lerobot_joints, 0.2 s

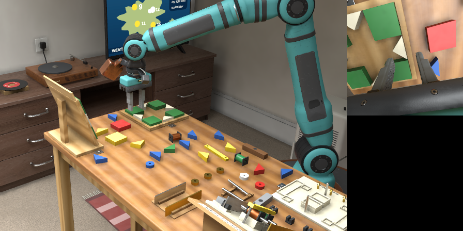R joints 34 12 100 0 67 48, 637 -392 61, 0 0 -100, 99 13 0, 40. Base. Camera 1343 897 702, -51 -75 -42, -83 55 3
{"j1.pos": 34.2, "j2.pos": 12.2, "j3.pos": 100.1, "j4.pos": 0.1, "j5.pos": 67.5, "j6.pos": 48.3, "grip.pos": 36, "forward.pos": 0.0, "left.pos": 0.0, "turn_left.pos": 0.0}

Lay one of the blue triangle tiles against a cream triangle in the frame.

{"j1.pos": 34.6, "j2.pos": 16.5, "j3.pos": 93.6, "j4.pos": 0.1, "j5.pos": 69.6, "j6.pos": 47.0, "grip.pos": 36, "forward.pos": 0.0, "left.pos": -0.1, "turn_left.pos": 0.0}
